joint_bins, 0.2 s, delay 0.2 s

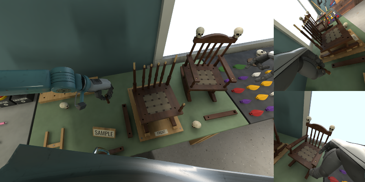R joints 41 55 -19 65 89 -71 -15, 525 -444 1048, -8 42 -91, 98 18 -1, 39, tips 15 9 124, 15 84 125, 6 44 75. L joints 67 62 -96 122 42 -40 34, 391 185 949, 0 1 -100, -73 68 0, 5, tips 15 -36 124, 24 -55 126, 7 -58 125. Torso joints 416. Base. Camera 106 8 1460, 55 6 -84, 12 -99 0

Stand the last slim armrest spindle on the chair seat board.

128 128 128 128 128 128 128 105 128 128 128 128 128 128 128 128 128 126 104 132 136 121 105 139 5 128 128 128 128 128 128 128 128 128 128 128 128 128
